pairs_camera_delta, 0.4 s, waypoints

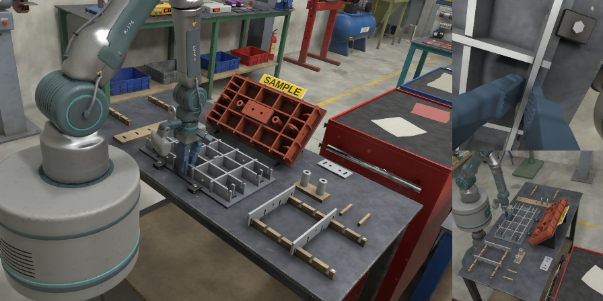R -133 58 1244, -12 87 49, -68 29 -68, 6. Base. Camera 692, 12 -87 -49

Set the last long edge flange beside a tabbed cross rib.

position x=-1 y=+2 z=+2 rotation rx=+0.5 ry=-0.4 rz=-0.2 grip=+15 | base forward=+0 left=+0 turn_left=+0.0
